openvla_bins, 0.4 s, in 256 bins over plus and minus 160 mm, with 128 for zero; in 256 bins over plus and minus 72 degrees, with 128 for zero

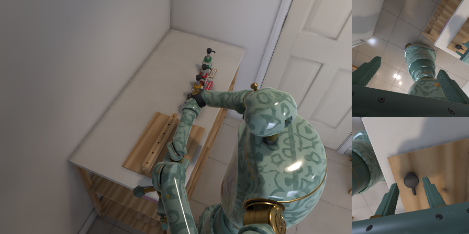R -2 267 1379, -3 63 77, -92 -32 23, 47. L -24 288 905, -3 63 78, 15 -76 63, 110. Base. Camera 1292, 3 -63 -77

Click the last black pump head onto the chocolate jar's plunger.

126 139 142 128 128 128 109 128 128 128 128 128 128 255 128 128 128
